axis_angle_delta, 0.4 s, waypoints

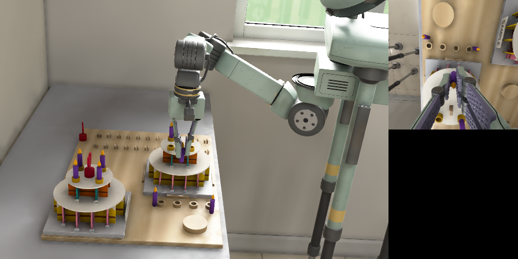R 544 333 956, 1 1 -100, 96 29 1, 10. Camera 336 1499 1570, 14 -89 -43, -98 -19 7

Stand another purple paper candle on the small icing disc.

position: 0.0 -8.0 3.8; rotation: -0.61 0.72 -0.33 1.3; gripper: 0.9
